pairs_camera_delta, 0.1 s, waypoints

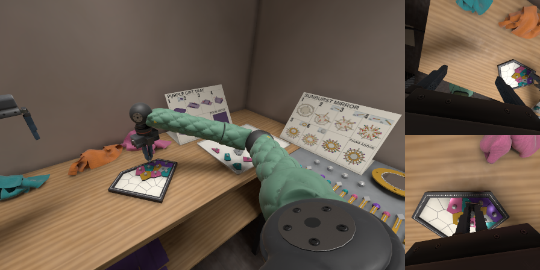R -248 95 804, 0 87 49, 68 -36 64, 11. L -532 22 475, -1 87 49, 68 -36 65, 110. Base. Camera 551, 1 -87 -49

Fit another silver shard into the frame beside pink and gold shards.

R: position x=-53 y=+24 z=-30 rotation rx=+0.0 ry=-2.7 rz=-1.5 grip=-11 | L: position x=+0 y=+0 z=-1 rotation rx=+0.1 ry=+0.0 rz=+0.0 | base forward=+0 left=+0 turn_left=+0.0
